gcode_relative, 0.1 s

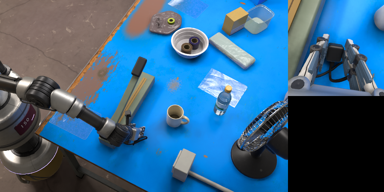R 689 139 48, 8 54 -84, 100 -1 9, 37. Camera 954 -434 1376, -19 49 -85, 93 35 -1

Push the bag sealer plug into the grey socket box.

G91 G1 X1.0 Y-0.5 Z-1.7 A-3.5 B0.9 C0.7 S32.6
